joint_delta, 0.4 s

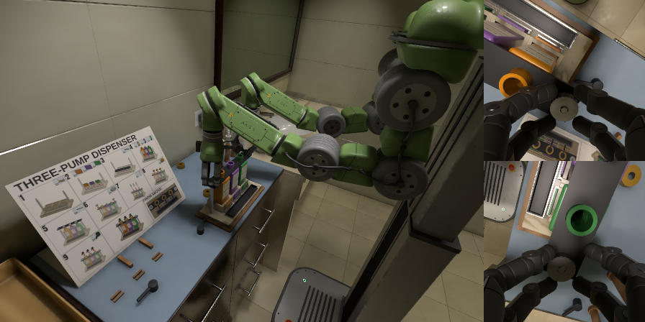R joints -25 5 61 50 114 154 118, 514 5 178, 1 0 -100, 93 37 1, 28, tips 19 -16 147, 18 28 149, -18 16 147, -18 -16 147. L joints 6 -14 87 38 57 -144 -10, 509 242 179, 0 0 -100, -48 88 0, 15, tips 18 16 147, 18 -14 146, -18 -16 146, -18 17 146. Torso joints 769. Base. Camera 150 773 650, 37 -77 -52, -87 -48 8

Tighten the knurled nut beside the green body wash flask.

R498493511496495510494485t499500499i500469488m500501500r500500500 L500486525483487516980502t500501500i500499500m500499500r500500500 T498
